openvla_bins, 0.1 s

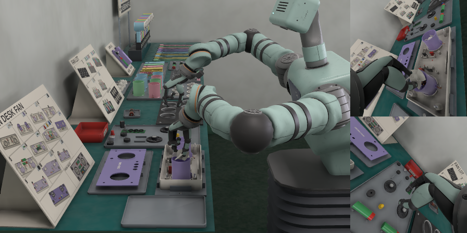R -8 -44 1818, 1 96 29, -100 0 4, 15, tips 13 20 104, 13 59 105, 5 37 62. L 13 100 1446, 2 95 31, 74 20 -65, 9, tips 12 -24 104, 12 -55 106, 6 -37 59. Base. Camera 618, -1 -96 -29

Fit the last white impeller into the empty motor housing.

128 128 128 128 128 128 47 128 128 128 128 128 128 128 128 128 128 129 128 128 128 128 0 128 128 128 128 128 128 128 128 128 128 128 128
